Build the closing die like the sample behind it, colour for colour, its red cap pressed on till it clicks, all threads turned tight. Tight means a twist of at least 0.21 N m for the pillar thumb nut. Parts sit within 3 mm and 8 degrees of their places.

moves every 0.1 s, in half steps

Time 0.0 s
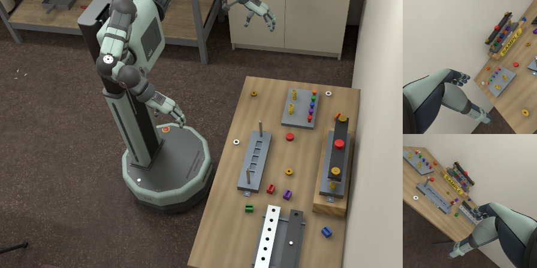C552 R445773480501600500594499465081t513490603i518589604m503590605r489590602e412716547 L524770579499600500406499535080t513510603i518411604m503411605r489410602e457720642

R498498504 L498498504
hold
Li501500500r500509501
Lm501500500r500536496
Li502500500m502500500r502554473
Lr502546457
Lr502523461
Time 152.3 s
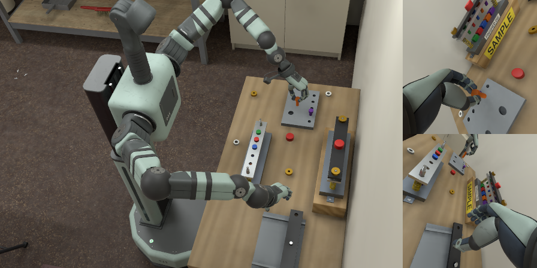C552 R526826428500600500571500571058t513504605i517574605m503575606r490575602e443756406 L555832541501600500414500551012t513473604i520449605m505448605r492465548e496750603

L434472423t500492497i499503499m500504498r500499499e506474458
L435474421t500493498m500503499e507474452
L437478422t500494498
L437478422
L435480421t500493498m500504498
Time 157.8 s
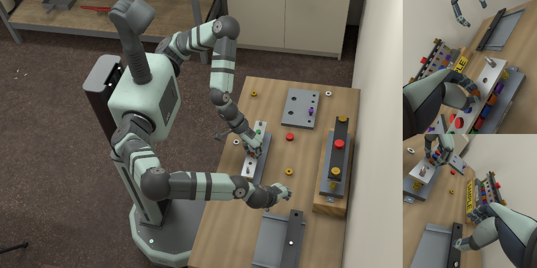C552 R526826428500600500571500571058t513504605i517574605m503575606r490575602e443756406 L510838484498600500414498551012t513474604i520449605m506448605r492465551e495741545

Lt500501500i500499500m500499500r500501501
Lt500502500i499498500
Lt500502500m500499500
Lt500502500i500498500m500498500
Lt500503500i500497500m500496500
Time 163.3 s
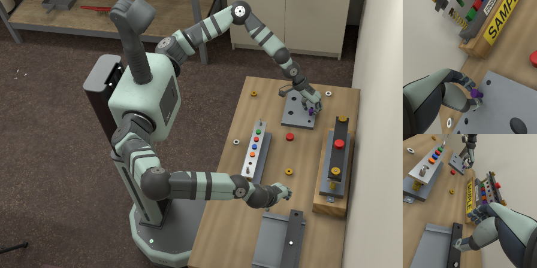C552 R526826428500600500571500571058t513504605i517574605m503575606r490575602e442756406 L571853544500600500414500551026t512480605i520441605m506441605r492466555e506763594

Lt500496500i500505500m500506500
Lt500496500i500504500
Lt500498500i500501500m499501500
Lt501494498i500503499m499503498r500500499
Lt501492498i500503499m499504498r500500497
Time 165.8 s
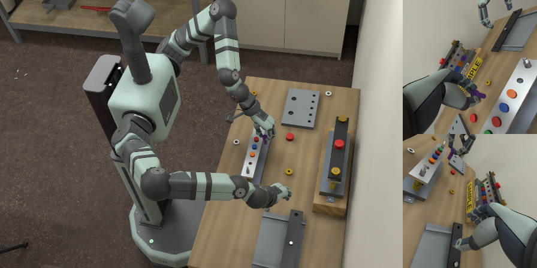C552 R526826428500600500571500571058t513504605i517574605m503575606r490575602e443756406 L520822490501600501414500551013t512474604i519449605m505448605r492464548e492734557

L435504435
L440514442
L458524460
L479526480498502499500
L493516496
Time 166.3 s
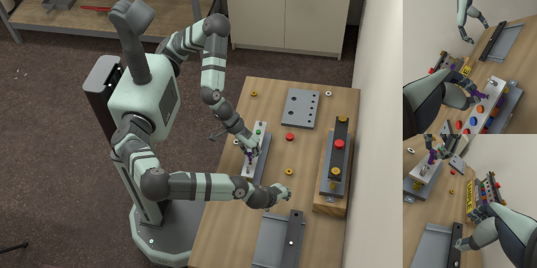C552 R526826428500600500571500571058t513504605i517574605m503575606r490575602e443756406 L507827476501600501414500552013t512474604i519449605m505448605r492464548e488736541

hold
hold
hold
hold
hold
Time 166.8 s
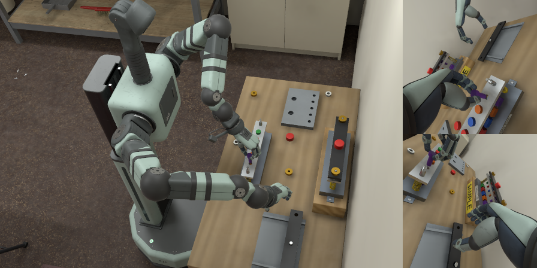C552 R526826428500600500571500571058t513504605i517574605m503575606r490575602e443756406 L507827476501600500414501552013t512474604i519449605m505448605r492464548e488736541

hold
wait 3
L498500504
L497500505
hold
hold
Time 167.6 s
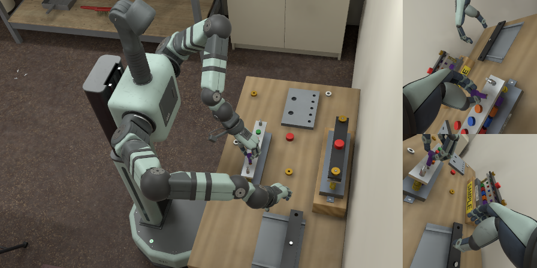C552 R526826428500600500571500571058t513504605i517574605m503575606r490575602e443756406 L507828476501600500414501552013t512474604i519449605m505448605r492464548e488736541

hold
L502502501503500506500
L505506503505500512500
L504508502503500508500
L501510503
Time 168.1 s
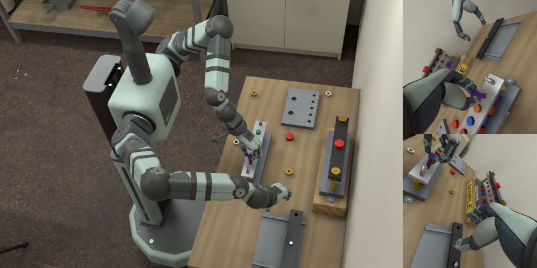C552 R526826428500600500571500571058t513504605i517574605m503575606r490575602e443756406 L508829476495600503415495552013t512474604i519449605m505448605r492464548e489737541

L498510504
L498510504
L498508504
L498510504
hold
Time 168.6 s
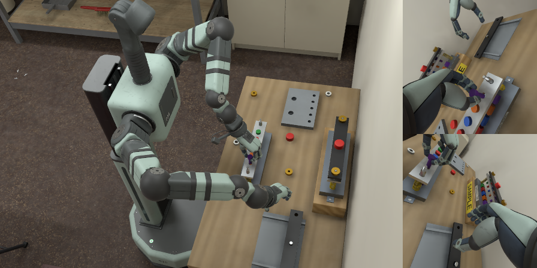C552 R526826428500600500571500571058t513504605i517574605m503575606r490575602e443756406 L508831476496600503415495552013t512474604i519449605m505448605r492464548e490739540

hold
hold
Lt501493498
hold
hold
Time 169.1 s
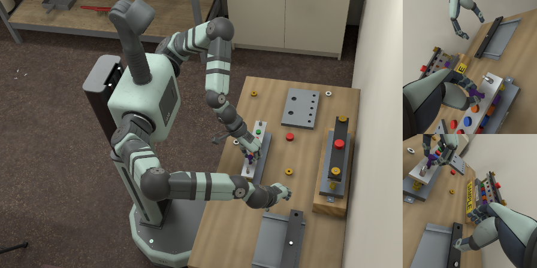C552 R526826428500600500571500571058t513504605i517574605m503575606r490575602e443756406 L508831476496600503415495552012t512474604i519449605m505448605r492464548e490739540

Li500503499
Lt500493498m500504498r500500499
Lt500492498
hold
Lt500491497i499503499m500504499
Lt500490497i499504499
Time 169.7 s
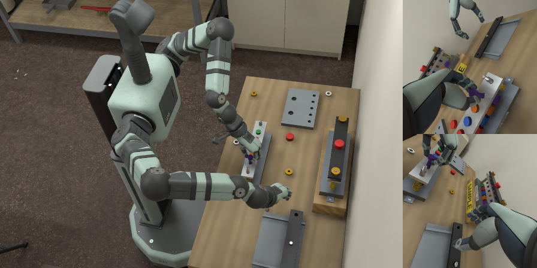C552 R526826428500600500571500571058t513504605i517574605m503575606r490575602e443756406 L508831476496600503415495552012t512474604i520449605m505448605r492464547e490739540

Lm500505499
L498502504
L498510504
L498520504
L498528504t501491498
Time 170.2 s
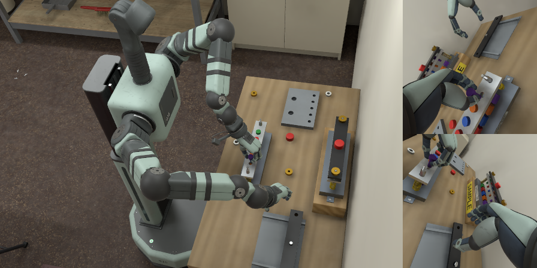C552 R526826428500600500571500571058t513504605i517574605m503575606r490575602e443756406 L508834476495600503415495552007t512470603i519451604m505450605r492464547e491740539

L499526502t500496499
L499518502t499498500i500500501m500502499
L499508502t499500500
L498502504t499501501i500499501m500501500r500500501
Lt499501500i500499500m500500501r500501502
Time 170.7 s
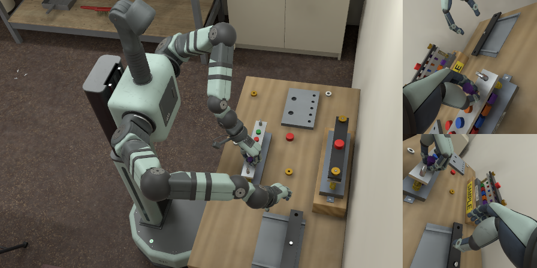C552 R526826428500600500571500571058t513504605i517574605m503575606r490575602e443756406 L508838476495600503415495552007t512471604i519452605m505450604r492464547e491742538

Lt499501500i500498500r500501503
Li501500500m500501500r500501503
Lt500498500i500501500m500502499r500501503
Lt501496500m500503499r500500502
hold
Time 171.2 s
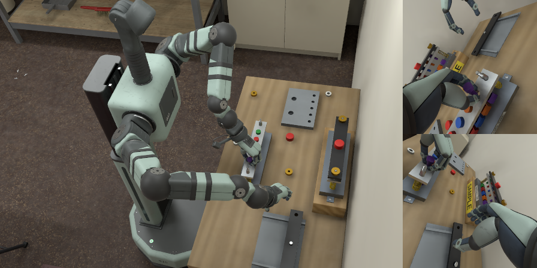C552 R526826428500600500571500571058t513504605i517574605m503575606r490575602e443756406 L508838476495600503415495552008t512471604i520451605m505450605r492466552e491742538

Lt501497499
Lt500497499i500502500m500503499r500500499
Lt500496499
Lt500495499i500503499m500504499r500500498
L498494504497500501500
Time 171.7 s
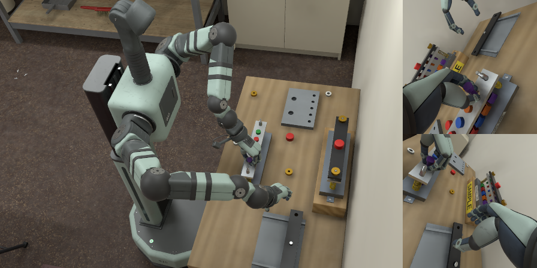C552 R526826428500600500571500571058t513504605i517574605m503575606r490575602e443756406 L508838476495600503415495552006t513470604i520452605m506451605r492466551e491742538

L498490504495500502500t500494498
L498492504490500502500r500499499
L498496504487500503500
L498498504487500503500
L498498504486500502500
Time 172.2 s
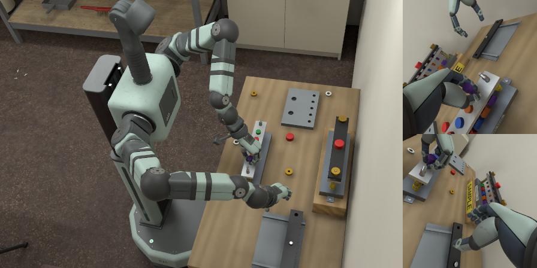C552 R526826428500600500571500571058t513504605i517574605m503575606r490575602e443756406 L508836476494600494415498552006t513470604i520452605m506451606r492465549e494742542

L498500504486500502500t499494498m499504498
L500500504487500503500i499503499r500500499
L500498504487500503500t499493498
L498498504486500502500
L497500505485500503500t500493498m500505498
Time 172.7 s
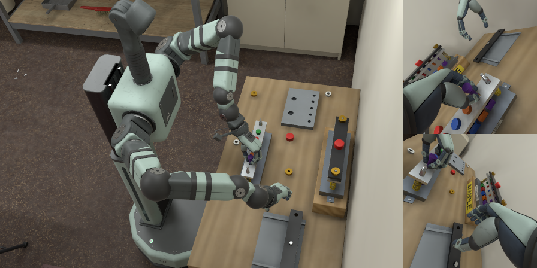C552 R526826428500600500571500571058t513504605i517574605m503575606r490575602e443756406 L508836476492598481415503552005t512470604i519453605m505451605r492465548e498744548

L498500504487500504500r499500499e522518527
L498500504487500503500
L498498504490500502500r500499499
hold
L499498502497500501500
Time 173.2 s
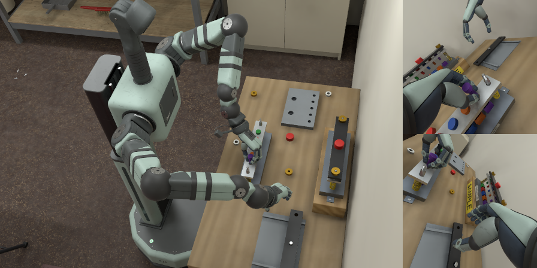C552 R526826428500600500571500571058t513504605i517574605m503575606r490575602e443756406 L508836476489595472415506552005t512470604i519453605m505451605r492464547e501747554

hold
L498500504
hold
hold
hold
L496500503503500495500
